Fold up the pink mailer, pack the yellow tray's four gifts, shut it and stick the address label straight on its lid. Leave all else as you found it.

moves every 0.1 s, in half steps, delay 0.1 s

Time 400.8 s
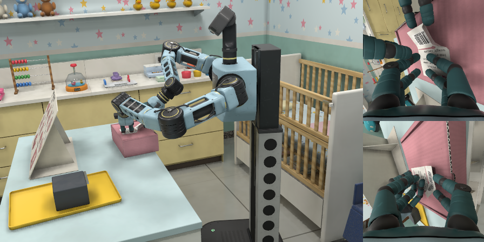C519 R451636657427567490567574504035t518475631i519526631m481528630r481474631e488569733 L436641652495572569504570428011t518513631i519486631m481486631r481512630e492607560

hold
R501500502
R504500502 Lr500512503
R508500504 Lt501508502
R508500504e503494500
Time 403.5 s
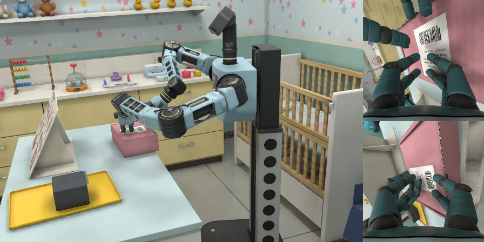C519 R454636659427567490567574504035t518475631i519526631m481525631r481474631e488568734 L436641652495572569504569428012t519514632i519486631m481486631r481514631e492607560

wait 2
Lt500506501
hold
Lt500505501r500515503
Rt500512500i500488500m500489500r500512500 L503500500
Rt500504500i500494499m500493499r500506499 L503482500
R500496500t500503500i500497500m500496500r500504500 L510458487
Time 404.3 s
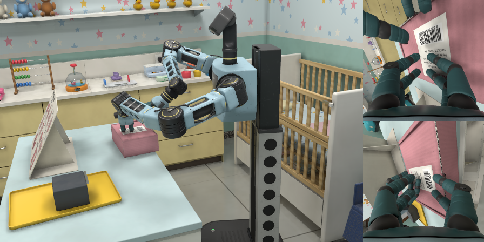C519 R455636659427567490567574504024t518480631i519521631m481521631r481479631e489568734 L436640653495572569504569428013t519515631i519486631m481486631r481514631e492607560

R503490500t500505500i500495500m500495500r500505500 L525434463499500498500t500502501
R499488498502494499500t500505500i500496500r500504500 L544422436497500500500t500497499r500503501
R494492495504484495500t500505500i500495500r500505500 L561424409496500501500t500495499r500491498
R484498492507472489500t500505498i500493497m500492497r500507497 L572432394494500499500r500488497
R475504491509462483500t500511496i500484494m500484493r500516494e517496535 L576436383t500498499r500490497
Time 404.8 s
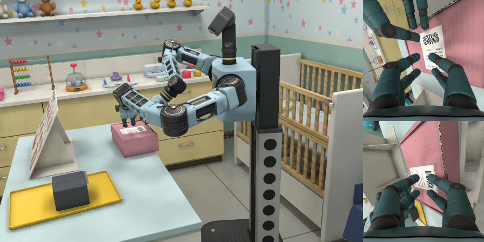C519 R454635658428569487568573508013t518486631i519515631m481514631r481485631e490568736 L442628642494573568505568427013t519515632i519486631m481486631r481522633e498601548

R473510491509460483500t500499500i500500501m500501500r500500501e515496529 L578438382493502498500
R477516493507466487500 L579438380493502498500
R484522495504478492500i500507503m500507503 L575444388493502498500
R490526497502488496500t500498501 L566452403r500499500
R496526498 L549464429496502498500
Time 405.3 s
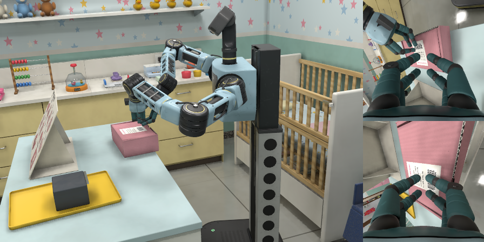C519 R450638657439576477571565527010t518486631i519512631m481513630r481488631e492568740 L455617621494575565505566425012t519514631i519486631m481486631r481515631e512597535

R500524500r500499500 L529478460
R501516502 L514488482
hold
hold
R501504502
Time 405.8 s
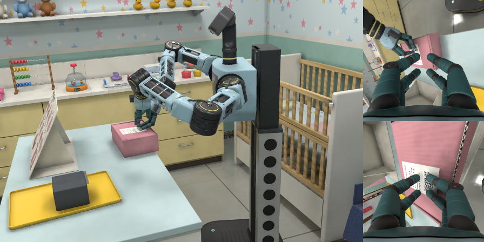C519 R449641656440576476571564528010t518486631i519512631m481512631r481486631e490570740 L461613611495576564505564424012t519514631i519486631m481486631r481514631e520594530

Ri500502501m500502501
hold
Ri500503501m500503501
Ri500504501
R501504502m500504501
R501506502
Ri500505502m500505502
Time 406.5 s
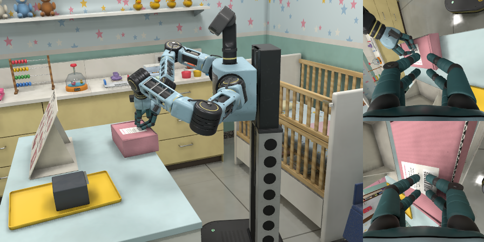C519 R449642656440576476571564528010t518486631i519512630m481512630r481486631e490570740 L461613611495577564505564424012t519514631i519486631m481486631r481514631e520594530

hold
hold
R501498502500500497500i500506502m500506502
R501490502502500496500i500507502m500507502
R501480502502500493500
R502474503504500492500i500506502m500506502
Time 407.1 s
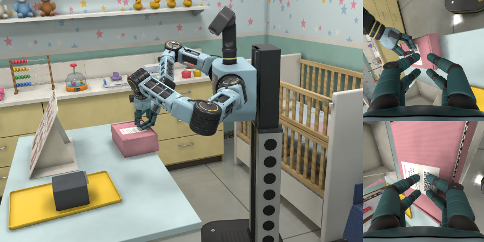C519 R449641656441577476572563529012t518486631i519514631m481514631r481486631e491570740 L461613611495577564505564424012t519514631i519486631m481486631r481514631e520594530

R502470503504500492500i500502501m500502501
R503474500504500492500i500497499m500497499
R503482500
hold
hold
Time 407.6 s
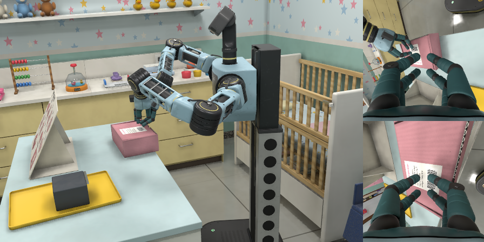C519 R449637656445581478575559530013t518486631i519515632m481515632r481486631e492567740 L461613611495577564505564424012t519514631i519486631m481486631r481514631e520594530

Ri500499500m500499500
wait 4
R502500503
hold
hold
hold
R521500511502500496500e506492505
R543502523504500489500e513488513
R567502534507500482500
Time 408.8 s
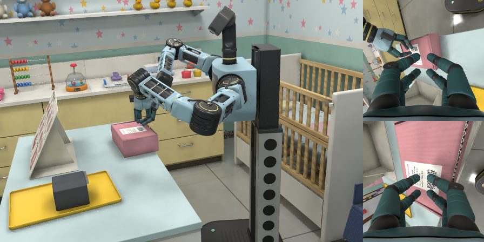C519 R450637657446581478575558530012t518486631i519514631m481514631r481486631e492567740 L461613611495577564505564424012t519514631i519486631m481486631r481514631e520594530

R580506542508500481500
R582518543508500484500
R572534540
R548556529500502503500
R524574514494502515500
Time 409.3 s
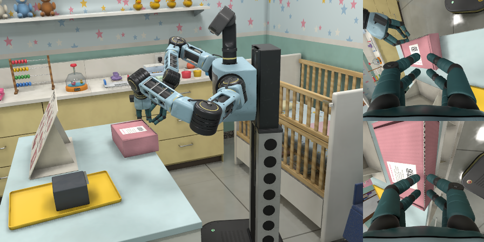C519 R464639664454587482581549533012t518486631i519514631m481514631r481486631e496566746 L461613611495576564505564424012t519514631i519486631m481486631r481514631e520594530

R508580504490500520500e475548491
R498574497490500520500
R488554491
R476534488495500509500
R466516486
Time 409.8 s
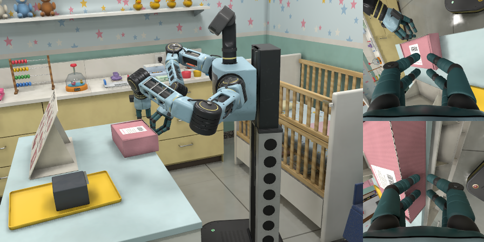C519 R466653665445581478575559530012t518486631i519514631m481514631r481486631e492574745 L461613611495577564505564424012t519514631i519486631m481486631r481514631e520594530

R463506485
R462500484500500503500
R463498485500500503500
R466498486r500499500e492496483
R473498488
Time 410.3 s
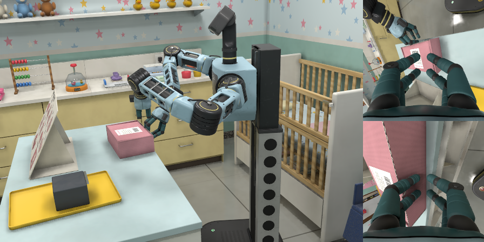C519 R458655662443579478574561529012t518486631i519514631m481514631r481487631e490576742 L461613611495577564505564424012t519514631i519486631m481486631r481514631e520594530

R482498493
hold
hold
hold
R509490508t500494500i500506500m500506500r500492501 L506496498t500506500i500494500m500494500r500506500
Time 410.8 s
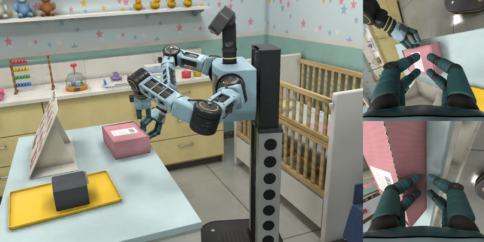C519 R455655660443579477573561529012t518486631i519514631m481514631r481487631e489576740 L461613611495577564505564424012t519514631i519486631m481486631r481514631e520594530

R515478516t500481500i500517500m500517500r500477500 L508494494t500518500i500482500m500482500r500518500
R520460530t500475500i500525500m500525500r500465498 L513490490t500525500i500475500m500475500r500525500
R517444542r500467497 L514488489t500519500
R504428555r500475495e556462563 L516486488
R492414565r500487497e571460572 L516486488
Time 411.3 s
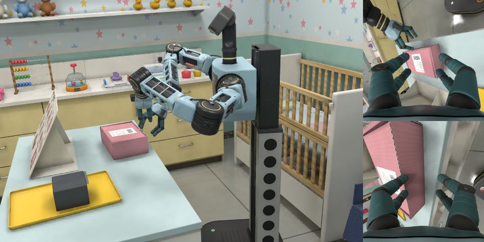C519 R457649665443579477573562529059t518462631i519537632m481537632r481454630e492573745 L462611610495576564505564424059t519538631i519463631m481463631r481537631e522594530

R484408573500498500500r500505501e584466579 L516486488
R483406579502494499500r500512503e593476580 L516486488
R486410587503488498500r500512503e601498584 L515486486
R491416593504482495500e603528587 L515486486
R498424598505474494500e603554584 L516486488
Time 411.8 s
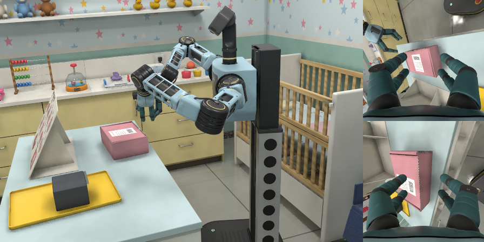C519 R454630682445580475572560534064t518460631i519540631m481540631r481459631e513569764 L465609606495576564505564424063t519540631i519461631m481461631r481540631e525593528

R504428603504468492500 L517486487
R508432608505464491500 L516488485
R511434605505462491500 L516488485
R510442594505466491500 L513488487
R507452578505470494500 L511490489
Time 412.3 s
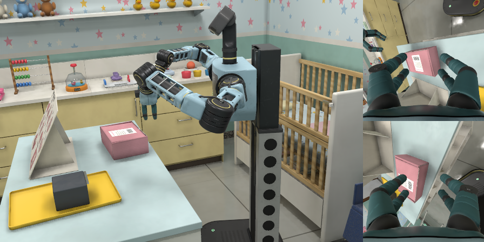C519 R455617700455583467567556550064t518460631i519540631m481540631r481460631e529579775 L468606604495576564505564424063t519540631i519461631m481461631r481540631e528592527

R506468551504480495500
hold
R503492510
hold
L503498500
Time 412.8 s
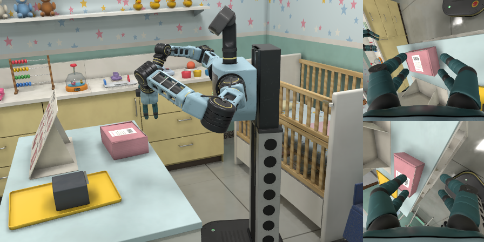C519 R456612708461585464562553558064t518460631i519540631m481540631r481460631e534583777 L469605603495577564505564424063t519540631i519461631m481461631r481540631e530591526

hold
R503500500
hold
hold
hold
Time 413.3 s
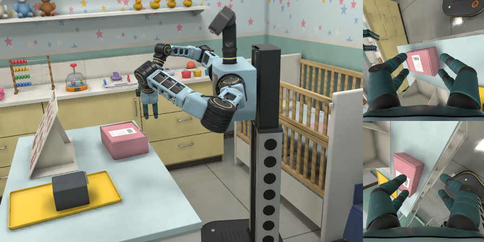C519 R456612708461585464562553558064t518460631i519540631m481540631r481460631e534583777 L469605603495577564505564424063t519540631i519461631m481461631r481540631e529591526

hold
hold
hold
hold
hold
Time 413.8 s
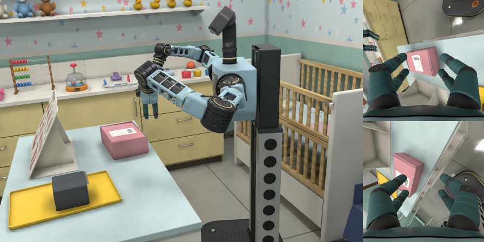C519 R456612708461585464562553558064t518460631i519540631m481540631r481460631e534583777 L469605603495577564505564424063t519540631i519461631m481461631r481540631e529591526

done
